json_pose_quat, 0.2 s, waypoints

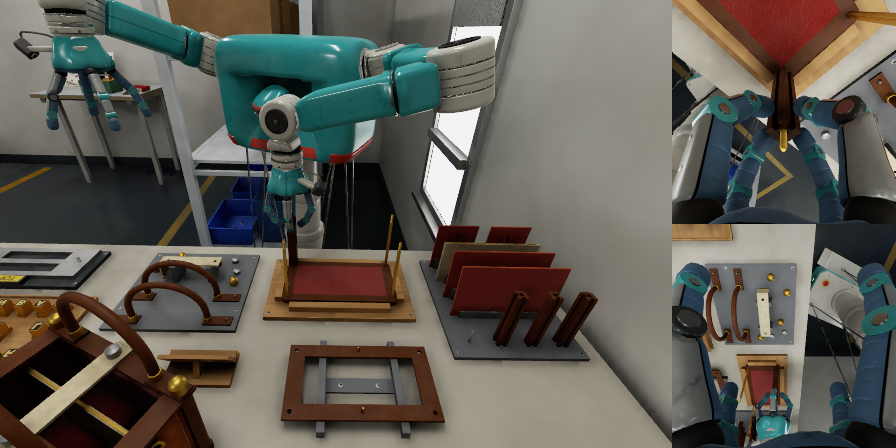R 493 -127 1161, 0 0 -100, -94 35 0, 126, tips 0 -73 123, 72 0 123, 0 72 123, -72 0 123. L 378 189 961, 0 1 -100, 90 44 1, 25, tips 0 19 123, 19 0 122, 0 -20 123, -19 0 122. Base. Camera 851 498 1306, -78 -34 -53, -41 91 3
{"right": {"position": [0.493, -0.127, 1.161], "rotation": [0.003, -0.571, 0.821, 0.001], "gripper": 0.126, "thumb": [0.000, -0.073, 0.123], "index": [0.072, 0.000, 0.123], "middle": [0.000, 0.072, 0.123], "ring": [-0.072, 0.000, 0.123]}, "left": {"position": [0.378, 0.189, 0.961], "rotation": [0.000, -0.530, -0.848, -0.005], "gripper": 0.025, "thumb": [0.000, 0.019, 0.123], "index": [0.019, 0.000, 0.122], "middle": [0.000, -0.020, 0.123], "ring": [-0.019, 0.000, 0.122]}, "base": [0.000, 0.000, 0.000]}

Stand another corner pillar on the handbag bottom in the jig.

{"right": {"position": [0.493, -0.128, 1.161]}, "left": {"position": [0.379, 0.189, 0.962], "gripper": 0.031, "thumb": [0.000, 0.023, 0.123], "index": [0.023, 0.000, 0.122], "middle": [0.000, -0.022, 0.123], "ring": [-0.023, 0.000, 0.122]}, "base": [0.000, 0.000, -0.001]}
